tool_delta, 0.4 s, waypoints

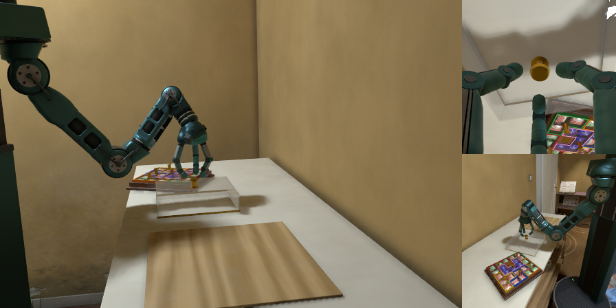R -125 311 1399, 0 100 1, -84 0 54, 47, tips 0 -31 153, 28 16 153, -27 16 153. Base. Camera 1214, -1 18 98, 100 3 0

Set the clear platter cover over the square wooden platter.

R501500507500501501493t500505500i495497500m505497500 B500500500
